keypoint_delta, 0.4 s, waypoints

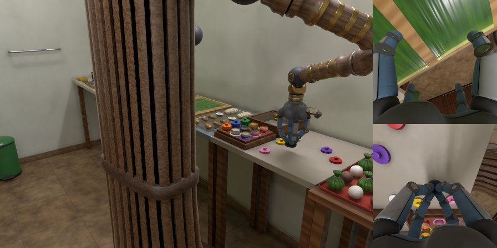R 458 510 1201, 0 100 0, -99 0 17, 10, tips 0 -15 179, 15 0 179, 0 15 179, -15 0 179. L -154 417 1958, 0 100 0, 71 0 -70, 195, tips 0 110 179, 110 0 179, 0 -110 179, -110 0 179. Base. Camera 581, -1 34 94, 100 2 0

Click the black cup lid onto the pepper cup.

R399462620489499502510499499t500515492i479500487m500480487r521500487 L499501501501500500501501500 B500500500
